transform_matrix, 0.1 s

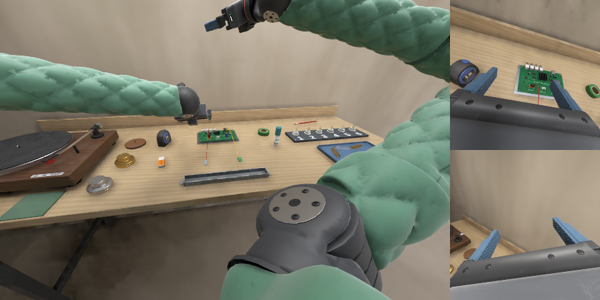R 492 -586 1315, 96 -27 -7, -22 -89 39, 110. L 579 -504 985, 53 -64 -56, -74 -67 6, 110. Camera 109 -79 1225, 50 -68 -54, -81 -59 0
right matrix: 0.170 -0.222 0.960 0.492 0.357 -0.894 -0.270 -0.586 0.919 0.389 -0.072 1.315; gripper: 0.110
left matrix: 0.415 -0.740 0.529 0.579 -0.380 -0.670 -0.638 -0.504 0.827 0.063 -0.559 0.985; gripper: 0.110

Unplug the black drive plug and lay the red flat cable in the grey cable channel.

right matrix: 0.168 -0.222 0.960 0.492 0.358 -0.894 -0.269 -0.586 0.918 0.389 -0.070 1.316
left matrix: 0.415 -0.729 0.545 0.570 -0.388 -0.683 -0.619 -0.522 0.823 0.045 -0.566 0.972
